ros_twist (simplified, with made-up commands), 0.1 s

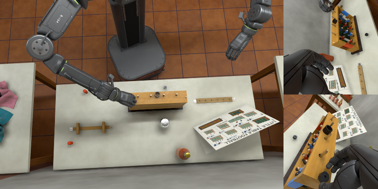R 486 -236 876, -1 -1 -100, 58 82 -1, 29, tips 13 18 105, 18 60 106, 3 60 105, -11 60 102, -23 62 92. L 502 321 990, 33 9 -94, -26 97 0, 50, tips 13 -8 105, 18 -71 105, 3 -71 105, -11 -71 102, -23 -73 92. Base. Camera 707 -250 1946, -20 8 -98, 40 92 0

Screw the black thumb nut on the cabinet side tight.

right_twist: {linear: {x: 0.001, y: -0.004, z: -0.002}, angular: {x: -0.03, y: -0.01, z: 1.04}}
right_gripper: {position: 0.029}
right_thumb: {thumb_x: 0.000, thumb_y: 0.000, thumb_z: 0.000}
right_index: {index_x: 0.000, index_y: 0.000, index_z: 0.000}
right_middle: {middle_x: 0.000, middle_y: 0.000, middle_z: 0.000}
right_ring: {ring_x: 0.000, ring_y: 0.000, ring_z: 0.000}
right_little: {little_x: 0.000, little_y: 0.000, little_z: 0.000}
left_twist: {linear: {x: 0.000, y: 0.000, z: 0.000}, angular: {x: 0.00, y: 0.00, z: 0.00}}
left_gripper: {position: 0.051}
left_thumb: {thumb_x: 0.000, thumb_y: 0.000, thumb_z: 0.000}
left_index: {index_x: 0.000, index_y: 0.000, index_z: 0.000}
left_middle: {middle_x: 0.000, middle_y: 0.000, middle_z: 0.000}
left_ring: {ring_x: 0.000, ring_y: 0.000, ring_z: 0.000}
left_little: {little_x: 0.000, little_y: 0.000, little_z: 0.000}
cmd_vel: {linear: {x: 0.000, y: 0.000}, angular: {z: 0.00}}
